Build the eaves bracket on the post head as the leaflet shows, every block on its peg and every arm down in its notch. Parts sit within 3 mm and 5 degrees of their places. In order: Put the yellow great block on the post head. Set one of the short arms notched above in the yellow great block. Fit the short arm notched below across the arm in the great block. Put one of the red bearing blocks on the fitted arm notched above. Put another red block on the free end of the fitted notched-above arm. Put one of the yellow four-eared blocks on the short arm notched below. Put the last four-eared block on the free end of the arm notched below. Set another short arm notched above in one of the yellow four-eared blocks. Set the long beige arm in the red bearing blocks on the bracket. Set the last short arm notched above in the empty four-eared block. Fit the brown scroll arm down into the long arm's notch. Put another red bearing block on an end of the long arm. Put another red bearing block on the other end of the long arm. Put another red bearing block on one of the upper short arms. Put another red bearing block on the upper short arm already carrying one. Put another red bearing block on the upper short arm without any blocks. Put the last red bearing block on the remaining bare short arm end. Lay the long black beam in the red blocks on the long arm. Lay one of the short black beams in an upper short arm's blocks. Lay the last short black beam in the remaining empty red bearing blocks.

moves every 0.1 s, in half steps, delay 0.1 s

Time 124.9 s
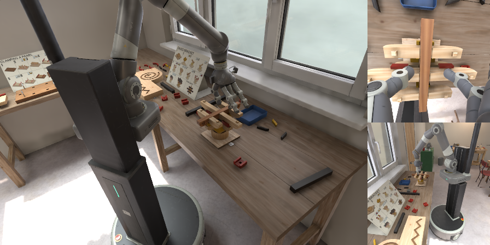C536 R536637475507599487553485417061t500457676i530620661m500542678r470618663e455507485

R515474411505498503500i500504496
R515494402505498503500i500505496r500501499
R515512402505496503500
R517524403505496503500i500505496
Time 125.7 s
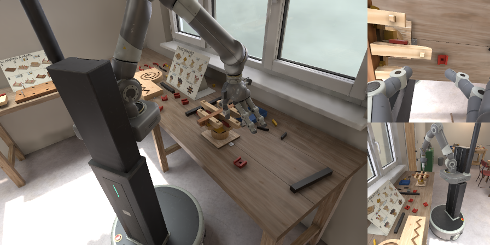C536 R542639437503600495558494419065t500455676i530623658m500543678r470624657e470508471

R510576434504498500500
R507582446
R505584461501500498500
R503580476501500498500
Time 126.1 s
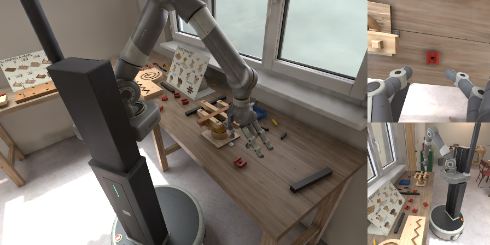C536 R544655422501600498560498420065t500455676i530623658m500543678r470624657e487516464

R503562488
R500540496
R500518500
R499506502
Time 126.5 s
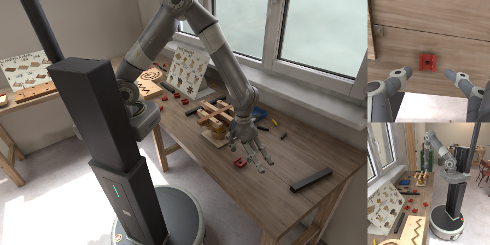C536 R545669418501600499560499420065t500455676i530623658m500543678r470624657e496524460

R499500502
hold
hold
hold
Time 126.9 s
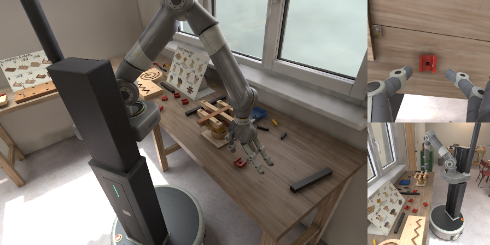C536 R545670418501600499560498420065t500455676i530623658m500543678r470624657e496524460

R500520500t500505500m500495500
R500540500
R503544499t500505500m500495500
R502536501t500505500m500495500
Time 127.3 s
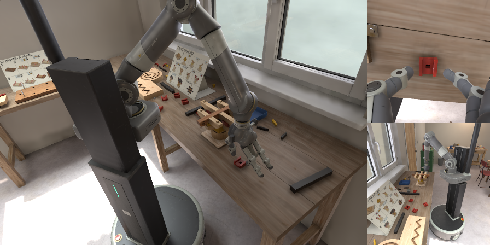C536 R545675418501600499560498420058t500458676i530623658m500539678r470624657e499527459

R498526499t500505500m500495500
R498516499500500500500t500506500m500495500
R500510500t500506500m500495500
Rt500506500m500495500
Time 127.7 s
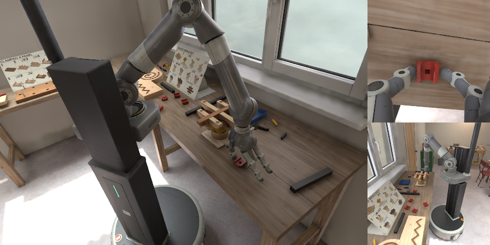C536 R545681418501600499560498420047t500463676i530623658m500534678r470624657e502530458

R500502500t500506500m500495500
Rt500506500m500495500
Rt500502500i500501499m500499500
Rt500507498i500499500m500489497r500497503
Rt500513495i500496503m500479493r500493506
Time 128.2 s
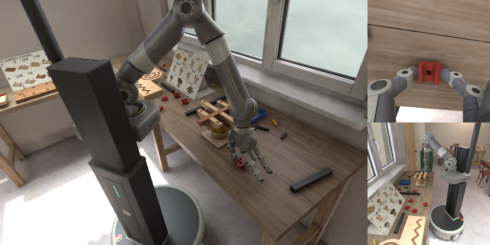C536 R545681418501600499560498420039t500468677i530623658m500531678r470624657e503531457

R499496502t500517494i500493506m500473490r500493506
R499490502i500493505r500492506
R500480500t500517494i500495504m500472490r500492506
R498470499500498500500i500495503r500492506
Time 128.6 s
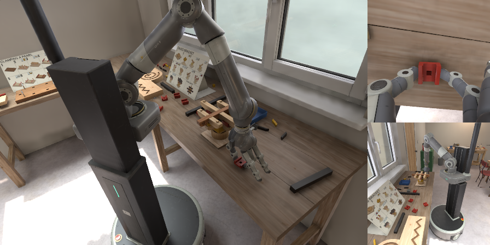C536 R545680418501600499560498420036t500470676i530614666m500529678r470617663e502530458

R491454504500492500500t500517495i500494504r500492505
R484440511500484500500r500492505
R470426522500470500500i500494503r500492505
R461418530499458502500r500492504
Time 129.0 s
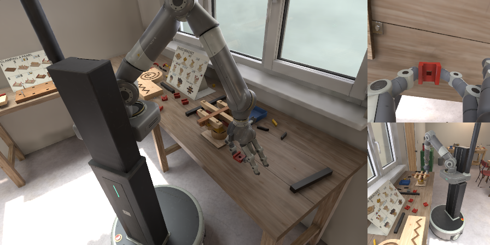C536 R543671419502600499565498424036t500470675i530607670m500529678r470607670e495523459

R460416534499448502500i500496502r500494503
R466418538501444503500i500495503r500496502
R474424538501442503500i500494503r500495502
R484432537499440502500
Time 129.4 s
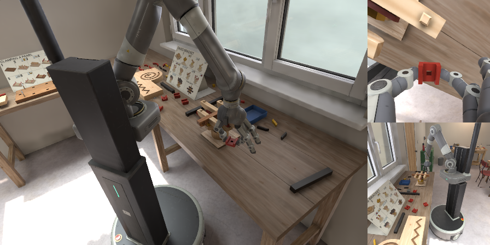C536 R534650428502600499591498458036t500470676i530601674m500529678r470599674e472506459

R495436539499440502500
R505442538500440504500i500498501
R518450539500440504500
R528458538501442503500
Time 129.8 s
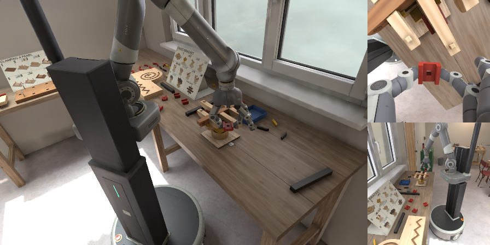C536 R533638435502600500600498497036t500470676i530597676m500529678r470595676e462502457

R537468536500444500500
R543480533500446500500
R539504528500458500500
R532522520500470500500
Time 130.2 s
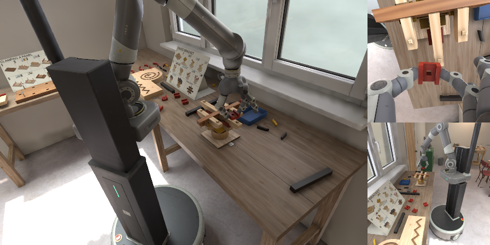C536 R541631443502600500592498539036t500470676i530596676m500529678r470595676e462502457

R521530512500482500500
R509530505502492501500
R502520501
hold
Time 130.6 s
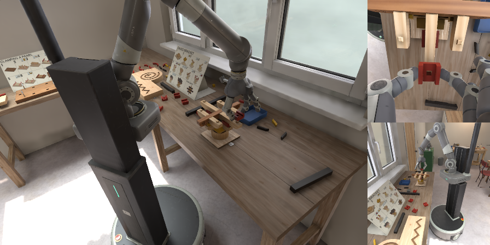C536 R546637446501600500585499553036t500470676i530596676m500529678r470595676e469505459

hold
hold
R499500502499500497500
R499502502
